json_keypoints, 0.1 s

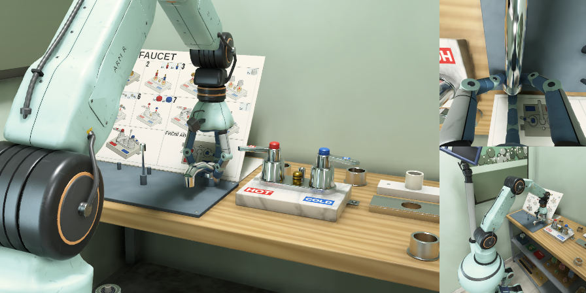R 513 123 35, -1 0 -100, 34 94 -1, 30, tips 0 -23 146, 19 11 147, -21 12 146. Base. Camera -411 -476 387, 82 51 -26, 53 -85 1
{"arm": {"points": [513.9, 123.1, 154.9, 504.6, 99.0, 35.1, 521.5, 146.3, 34.8], "thumb": [0.0, -23.3, 146.5], "index": [19.4, 11.0, 146.8], "middle": [-20.8, 11.7, 146.3]}, "base": [0.0, 0.0, 0.000]}

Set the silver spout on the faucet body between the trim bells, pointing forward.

{"arm": {"points": [514.0, 123.1, 156.0, 507.5, 106.9, 36.1, 518.8, 138.5, 35.9], "thumb": [0.0, 0.3, 134.6], "index": [-7.1, -4.4, 129.3], "middle": [7.7, -4.0, 128.5]}, "base": [-0.1, 0.0, 0.000]}
